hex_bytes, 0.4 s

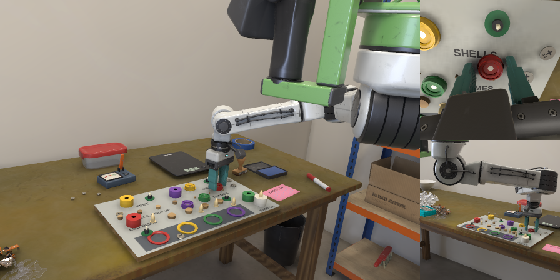R 60 461 1024, 0 100 0, 61 0 80, 45. Camera 1234, 2 29 96, 100 -7 0

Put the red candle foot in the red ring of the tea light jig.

8047FE80A800800800AD9
